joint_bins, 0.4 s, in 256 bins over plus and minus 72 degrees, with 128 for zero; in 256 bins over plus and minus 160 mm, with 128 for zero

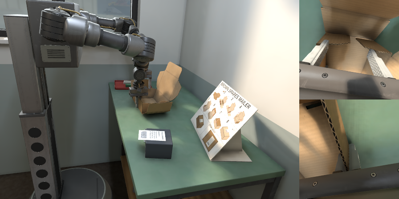R joints 77 -7 -114 77 -65 -8 82, 451 28 865, 2 0 -100, -100 -7 -2, 3. L joints 87 21 -112 96 -67 -7 76, 507 165 937, 4 0 -100, 100 2 4, 85. Torso joints 857. Base. Camera 203 -1137 1407, 25 89 -38, 97 -24 6

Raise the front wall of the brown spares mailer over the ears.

128 128 128 129 128 127 129 0 132 128 131 128 123 135 131 199 128 128 128 128
